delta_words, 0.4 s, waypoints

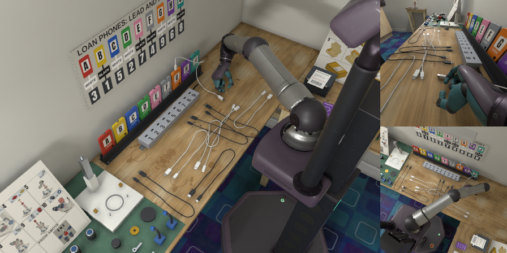R 178 1148 1204, 33 85 -41, -79 0 -62, 9, tips 17 29 106, 18 64 107, 6 43 74, -10 40 66, -21 39 60. Base. Camera 1168, 0 76 65, 100 0 0

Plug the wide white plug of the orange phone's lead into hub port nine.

R left 4 down 14 near 9 ccw 4 close 3t500501500i500499500m500500500r500500500l500500500
